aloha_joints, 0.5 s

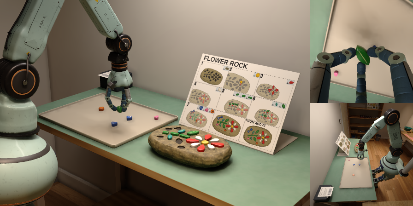R joints 8 17 122 3 32 -95, 379 -50 101, 0 1 -100, 9 100 1, 26, tips 0 -19 147, 18 11 147, -19 11 147. Torso joints 260. Base. Camera -817 -1281 753, 70 62 -35, 66 -75 0
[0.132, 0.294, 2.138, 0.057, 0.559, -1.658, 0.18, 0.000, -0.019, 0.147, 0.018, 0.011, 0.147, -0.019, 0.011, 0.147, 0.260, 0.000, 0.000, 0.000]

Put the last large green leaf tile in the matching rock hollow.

[0.417, 0.343, 2.057, 0.104, 0.608, -1.886, 0.08, 0.000, -0.016, 0.146, 0.013, 0.008, 0.145, -0.014, 0.009, 0.145, 0.260, 0.000, 0.000, 0.000]
